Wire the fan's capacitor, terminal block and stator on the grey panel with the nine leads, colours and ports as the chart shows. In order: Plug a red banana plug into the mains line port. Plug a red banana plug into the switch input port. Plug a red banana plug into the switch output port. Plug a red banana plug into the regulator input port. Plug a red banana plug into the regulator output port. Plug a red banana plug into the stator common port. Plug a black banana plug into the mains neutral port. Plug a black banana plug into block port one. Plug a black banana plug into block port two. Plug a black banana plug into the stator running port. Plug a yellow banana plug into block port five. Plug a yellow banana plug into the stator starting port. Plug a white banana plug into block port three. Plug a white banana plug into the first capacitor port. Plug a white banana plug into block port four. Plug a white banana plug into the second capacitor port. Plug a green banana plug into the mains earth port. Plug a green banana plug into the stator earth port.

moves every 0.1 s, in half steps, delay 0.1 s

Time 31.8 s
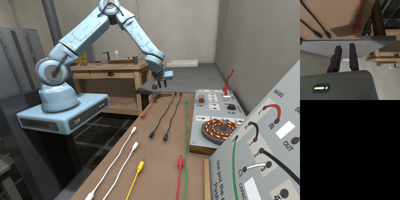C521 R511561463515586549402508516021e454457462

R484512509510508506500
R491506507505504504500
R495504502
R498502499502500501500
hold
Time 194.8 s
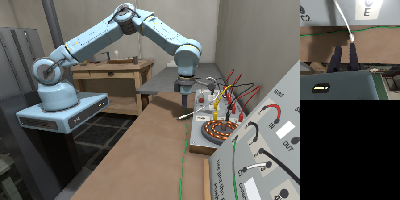C521 R529562386492600505486504401021e477473431

R490506492497500514500
R495502496500500506500
R499502497500500504500
R500502500
hold
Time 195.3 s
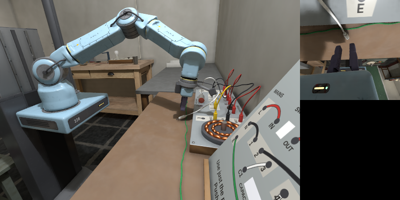C521 R527564384482598503487501401021e479477429

hold
hold
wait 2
R503514499499500497500
R503528499
R504534500499500497500
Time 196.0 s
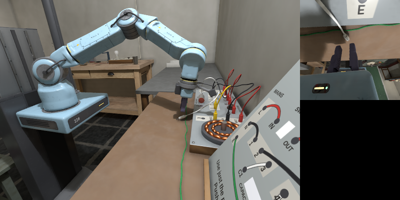C521 R527566384483598503487501401021e480478429

R504530501
R501528503
R501526503501500498500
hold
R500504500
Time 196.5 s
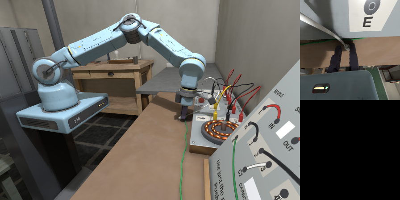C521 R528573385485599503486501401021e482482430

hold
R500500500500500500479
R500500500
hold
R500502500
hold
